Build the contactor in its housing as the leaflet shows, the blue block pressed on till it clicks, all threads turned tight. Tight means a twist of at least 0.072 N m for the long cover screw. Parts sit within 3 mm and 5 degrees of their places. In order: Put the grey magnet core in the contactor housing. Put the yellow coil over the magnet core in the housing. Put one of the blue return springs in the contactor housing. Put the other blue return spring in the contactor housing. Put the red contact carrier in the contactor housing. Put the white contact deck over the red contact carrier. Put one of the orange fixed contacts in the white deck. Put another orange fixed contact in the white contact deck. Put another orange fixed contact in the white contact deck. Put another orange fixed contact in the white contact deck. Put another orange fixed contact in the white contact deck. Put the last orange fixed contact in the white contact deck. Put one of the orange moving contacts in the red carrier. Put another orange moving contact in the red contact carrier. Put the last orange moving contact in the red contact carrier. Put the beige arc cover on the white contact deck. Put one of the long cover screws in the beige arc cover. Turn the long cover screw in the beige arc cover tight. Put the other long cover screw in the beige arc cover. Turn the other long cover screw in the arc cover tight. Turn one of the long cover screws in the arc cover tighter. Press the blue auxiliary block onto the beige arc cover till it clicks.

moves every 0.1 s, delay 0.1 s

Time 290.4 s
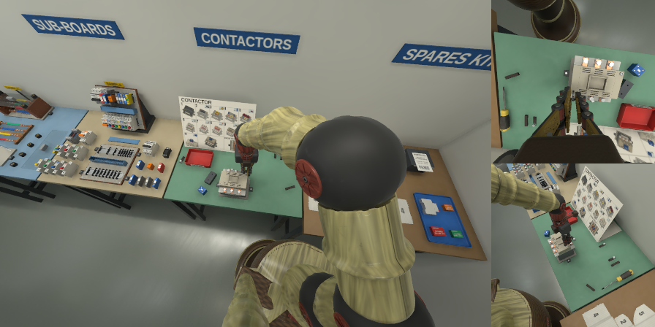C562 R504684344500600501400500497008e533541274

R500502498
R501502499
R501503498
R501503498
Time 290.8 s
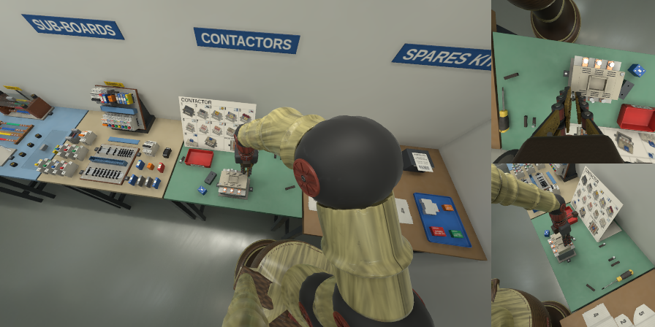C562 R504685344500600500400500497008e532542275

R500502498
R500500499
hold
hold
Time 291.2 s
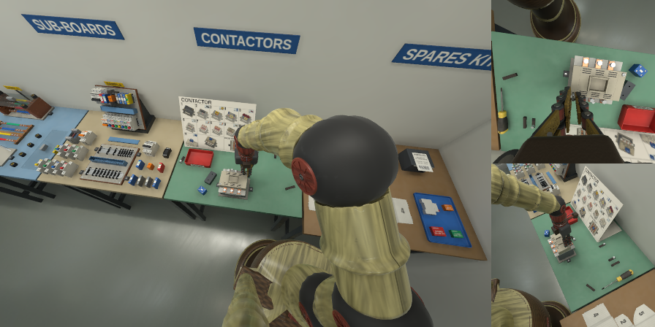C562 R504687344500600501400500497008e532543275

R501504498500498500500
R501510498500496500500
R501513499500495500500
R501512500501495500500
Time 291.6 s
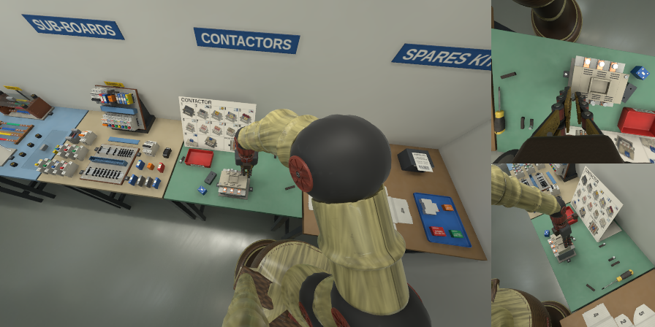C562 R504690344500600500400500494008e531544277

R501509499
R501507498
R500505498
R500504499
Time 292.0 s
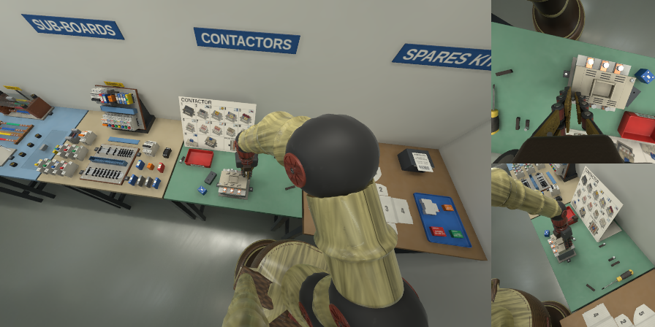C562 R504694344500600501400500490008e531546279

R501502499
R500501499500504501500
R499500499500524501500
R498500499500547500500
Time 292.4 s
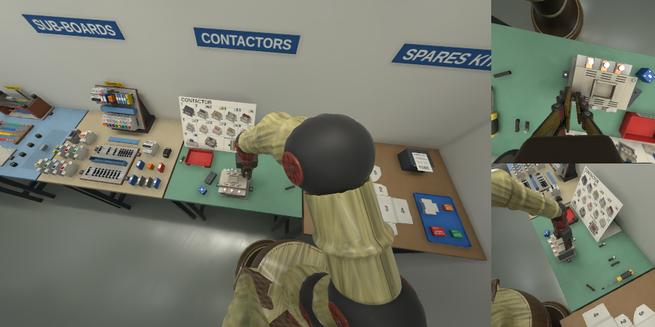C562 R504695344500600501400500494008e530547280

R497500500500561500500
R497500501500564500500
R498500502500564500500
R498500502500564500500
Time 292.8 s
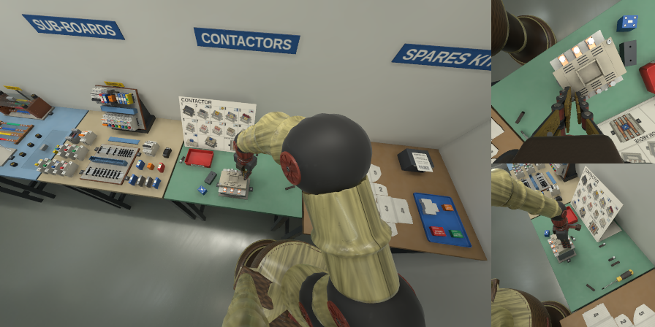C562 R502695344500600501427500568008e530547281

R499500503500564500500
R500500503501564501500
R501500503501564501500
R502500503501564500500
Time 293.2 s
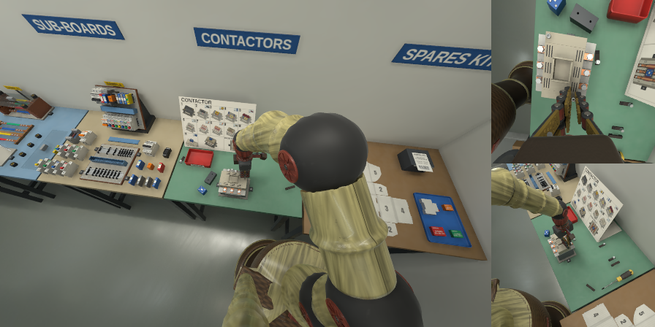C562 R502695346500600500495500600008e529548282

R502500502500564500500
R503500502500564500500
R504500501500565500500
R504500500500565500500
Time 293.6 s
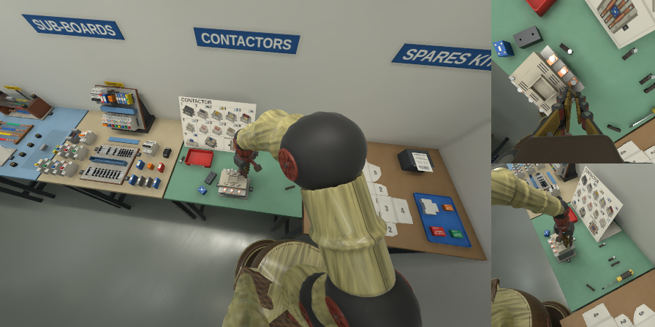C562 R503695347500600500580500560008e529548282

R504500500501564500500
R505499499501564500500
R504499498501564500500
R504499497500564500500
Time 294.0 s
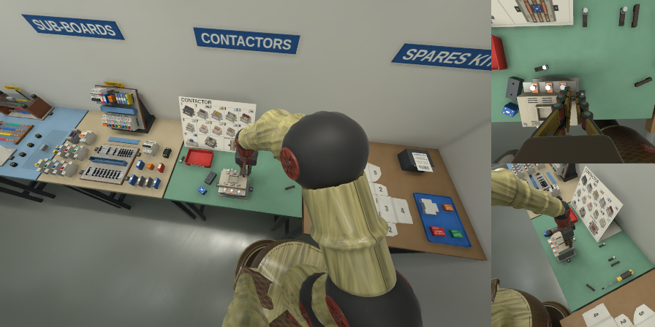C562 R504695347500600500599500487008e530548282

R504499496500564500500
R503499496500564500500
R502499495501563500500
R501499495500563500500
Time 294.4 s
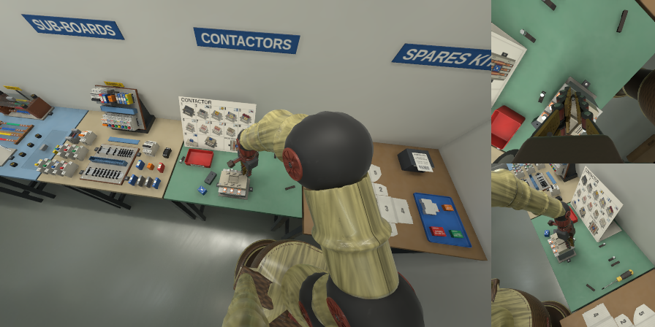C562 R505696346500600500543500410008e531547282

R500499495500563500500
R500499495500564500500
R499499495500564500500
R498499496500560500500
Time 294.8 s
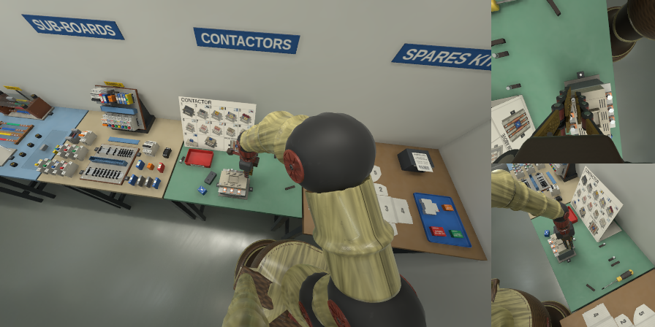C562 R505696345500600501458501409008e531547281

R499499497500539500500
R500499498500516500500
hold
hold
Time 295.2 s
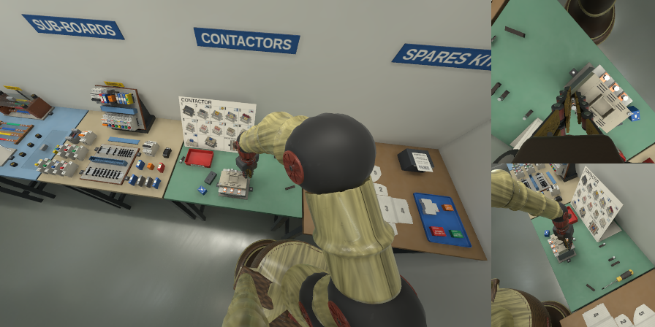C562 R505696344500600501422500437008e531547280

R500499499500500500507
hold
hold
hold
hold
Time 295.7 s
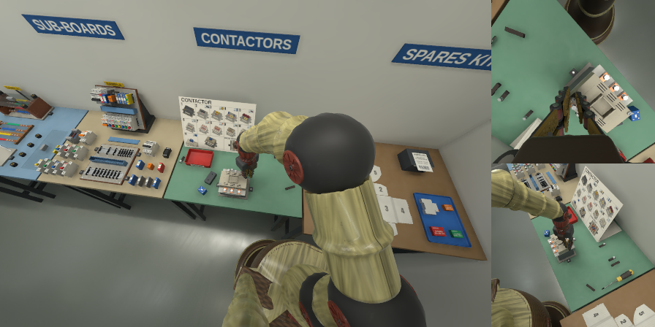C562 R505696344500600500422500437015e530547281

hold
R501499499500496500500
R502498500500475500500
R502497500500453500500
R502496501500439500500
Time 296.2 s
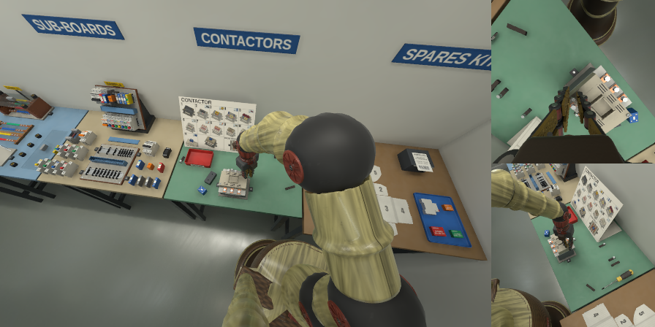C562 R505695344500600500430500429016e531547281

R502496502501437500500
R501497503501436500500
R500498503500436500500
R499499503500436500500
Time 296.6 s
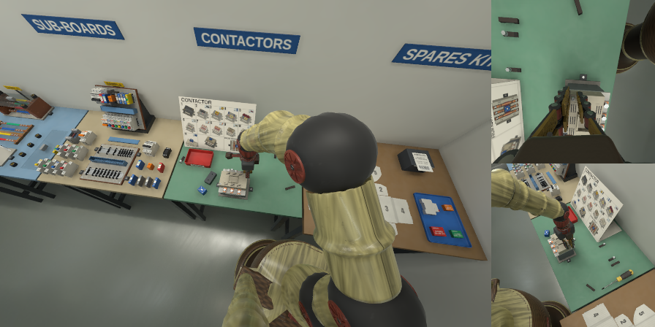C562 R505695345500600501497501400016e531547280

R499499502500437500500
R498498501500437500500
R497497501500437500500
R497498500500437500500
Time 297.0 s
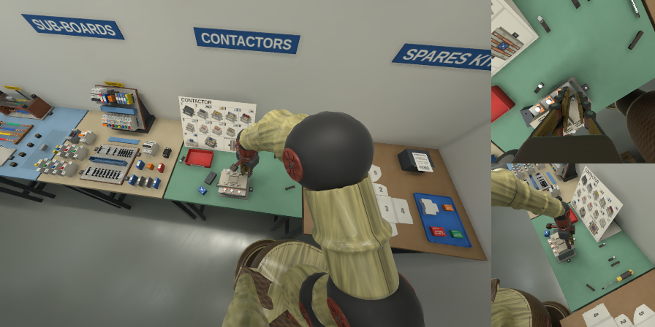C562 R505695347500600501582500442016e531547281

R497499499500437500500
R497499498500436500500
R497498498500436500500
R497498497500436500500
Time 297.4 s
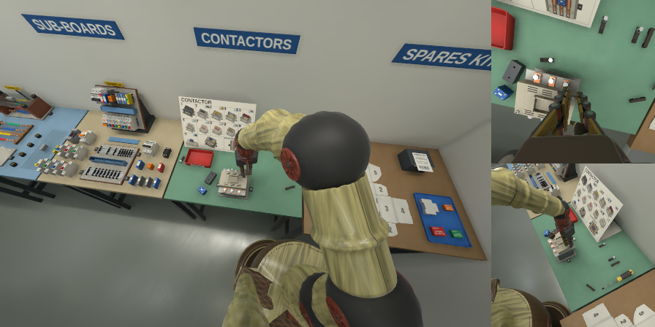C562 R503695347500600501597500526016e530547282

R498498496500437500500
R498499495500437500500
R499499495500437500500
R500498495500436500500
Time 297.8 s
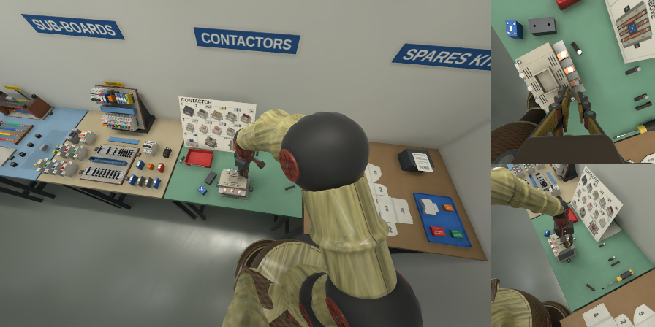C562 R502695346500600500542500591016e529547281

R501498495500436500500
R501498495500437500500
R502498495500437500500
R503498496501436501500
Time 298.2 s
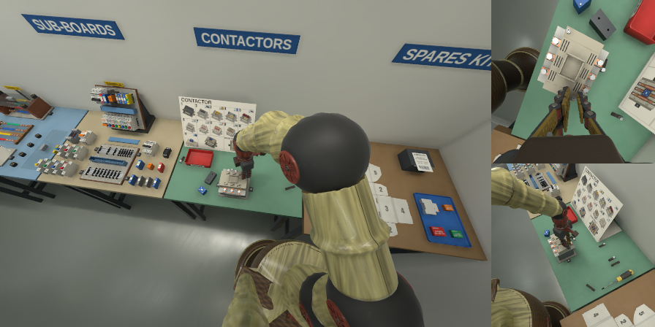C562 R502695345500600500467500594016e529547281

R504498497500436501500
R504499497500437500500
R504499498500441500492
R502500498500461500500
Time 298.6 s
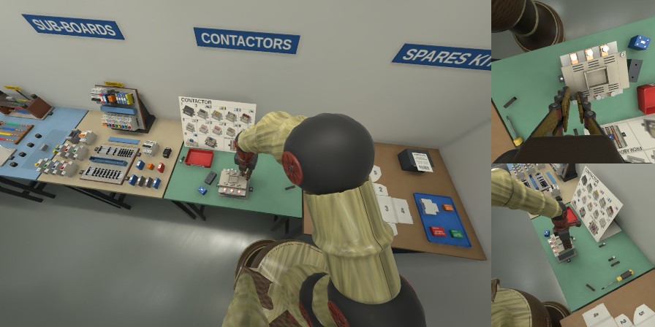C562 R503695344500600500403500525016e530546280

R501498499500483500500
hold
hold
hold
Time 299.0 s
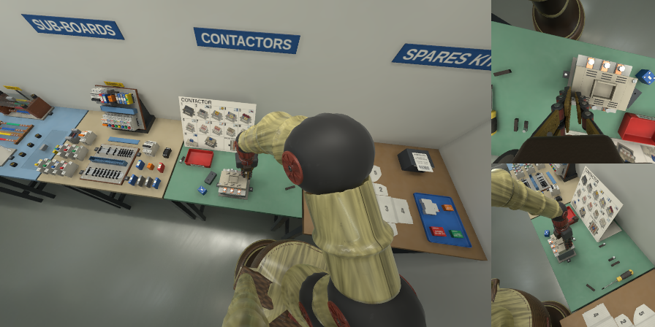C562 R504695344500600500401500490009e530547280

R500498498501504500500
R499498499501525500497
R498498499500547500500
R497498500500560500500
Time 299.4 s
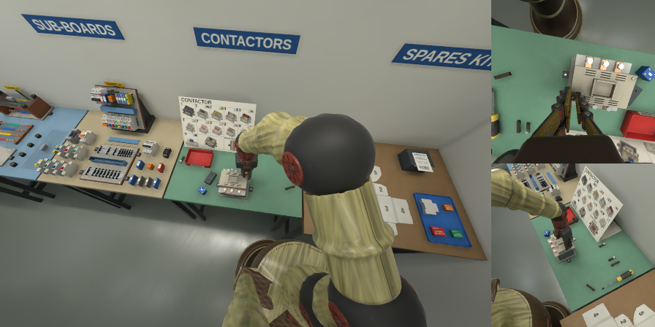C562 R504695344500600501400500502008e530546280

R497498500500563500500
R497498501500564500500
R498498502500564501500
R499498502501564501500
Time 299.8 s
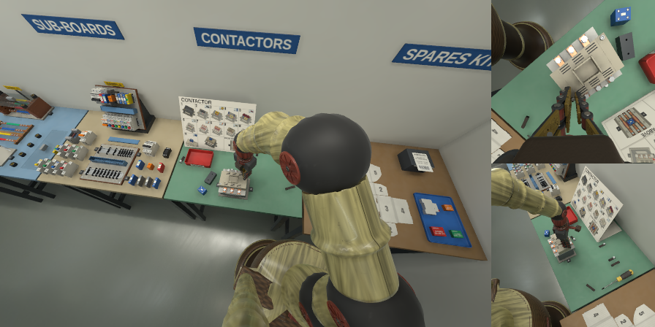C562 R502695344500600500435500576008e529547280

R500498503501563500500
R500498503500563500500
R501498503500563500500
R502498502500564500500
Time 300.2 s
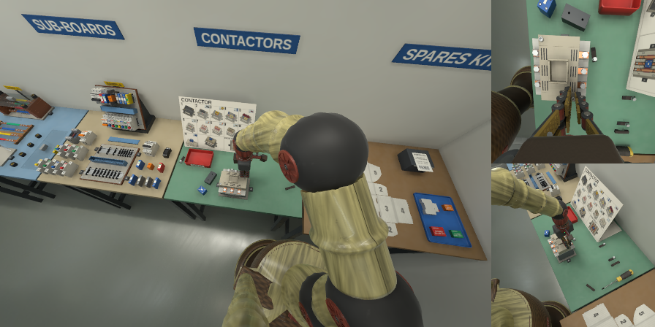C562 R502695346500600500517500599008e529547281

R503498502501564500500
R503498501501564500500
R504498501501563500500
R504498500500563500500
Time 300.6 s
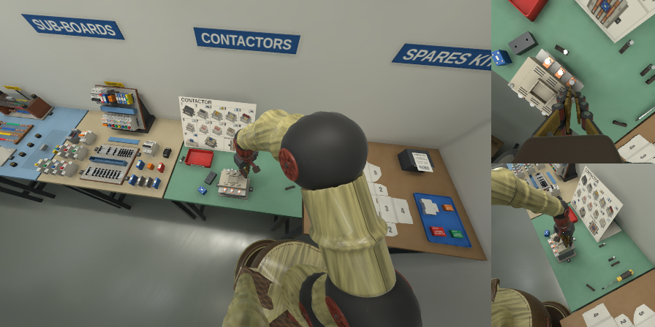C562 R503695347500600500587500549008e530548282

R504498499500563500500
R504498498501564500500
R504498498501564500500
R504498497500563500500
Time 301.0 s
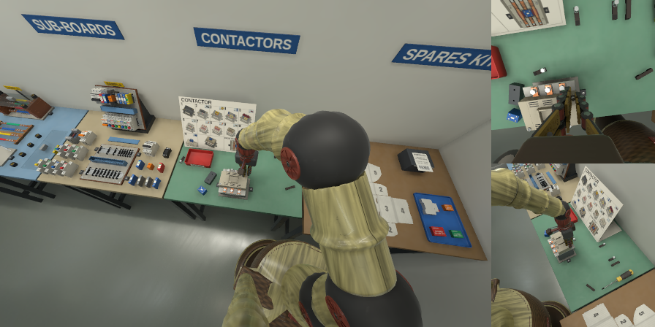C562 R504695347500600500594500465008e530548282

R503498496500563500500
R503498496500564500500
R502498495500564500500
R501498495500563500500
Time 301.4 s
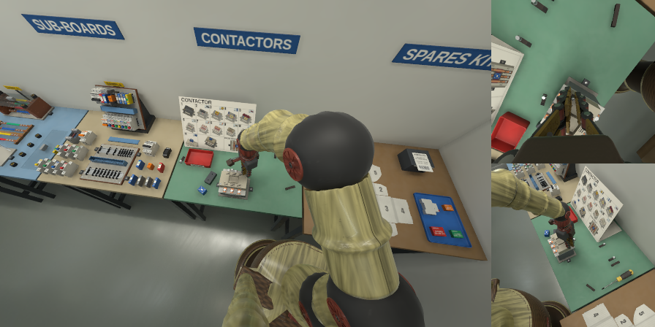C562 R505695346500600500533500406008e531547281

R500497495500563500500
R499497495500563500500
R499497496500560500500
R499497497500539500500
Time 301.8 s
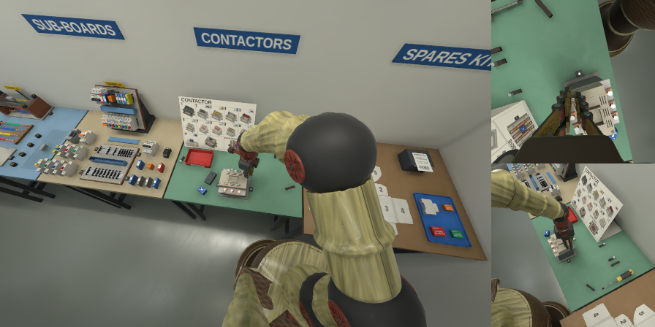C562 R505695344499600501449500414008e531547280

R500497498500517500500
hold
hold
hold
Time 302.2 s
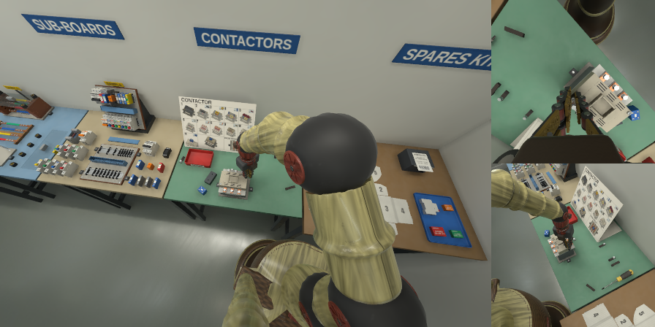C562 R505695344499600501422500437008e531546280

hold
hold
hold
hold
R501497499500500500507
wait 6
